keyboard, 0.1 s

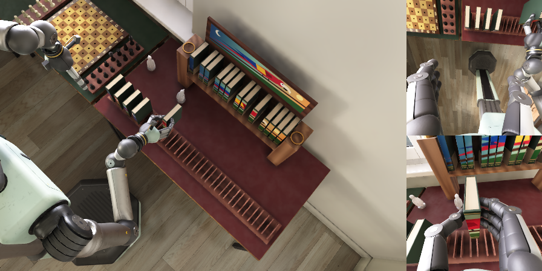R -85 1337 488, 62 42 66, 73 0 -68, 19, tips 0 -22 144, 23 16 146, 0 15 146, -23 15 146. L -414 1045 552, 0 100 0, 74 0 -67, 126, tips 0 76 145, 23 -74 147, 0 -74 147, -23 -74 147. Base. Camera 1552, 6 95 30, 100 -6 0

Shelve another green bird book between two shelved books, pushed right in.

R> d21 r8 s6 l1 x15
